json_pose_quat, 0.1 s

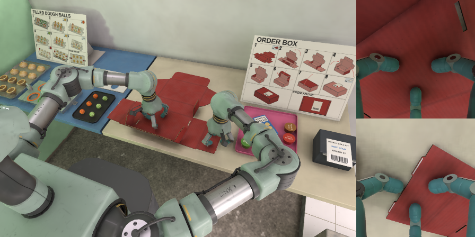R 525 -251 802, 1 9 -100, 5 99 9, 39, tips 0 -27 132, 24 14 132, -24 13 132. L 543 38 805, 0 -2 -100, 6 100 -2, 52, tips 0 33 134, 29 -17 134, -30 -17 135. Base. Camera -16 -370 1593, 58 30 -76, 37 -92 -8
{"right": {"position": [0.525, -0.251, 0.802], "rotation": [0.003, 0.024, 0.999, 0.045], "gripper": 0.039, "thumb": [0.000, -0.027, 0.132], "index": [0.024, 0.014, 0.132], "middle": [-0.024, 0.013, 0.132]}, "left": {"position": [0.543, 0.038, 0.805], "rotation": [0.002, 0.031, 0.999, -0.011], "gripper": 0.052, "thumb": [0.000, 0.033, 0.134], "index": [0.029, -0.017, 0.134], "middle": [-0.030, -0.017, 0.135]}, "base": [0.000, 0.000, 0.000]}

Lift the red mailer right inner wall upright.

{"right": {"position": [0.526, -0.243, 0.798], "rotation": [0.000, 0.024, 0.999, 0.045], "gripper": 0.040, "thumb": [0.000, -0.028, 0.133], "index": [0.024, 0.015, 0.132], "middle": [-0.024, 0.014, 0.133]}, "left": {"position": [0.542, 0.039, 0.781], "rotation": [-0.002, 0.032, 0.999, 0.000], "gripper": 0.073, "thumb": [0.000, 0.033, 0.135], "index": [0.038, -0.026, 0.142], "middle": [-0.045, -0.029, 0.141]}, "base": [0.000, 0.000, 0.001]}
